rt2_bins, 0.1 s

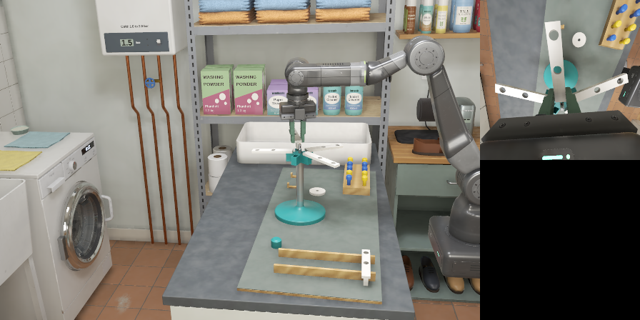R 617 -69 264, 0 -2 -100, -98 -21 0, 21. Base. Camera 544 1570 819, 15 -92 -36, -99 -14 -4

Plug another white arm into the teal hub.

0 128 128 126 128 128 128 255 128 128 128
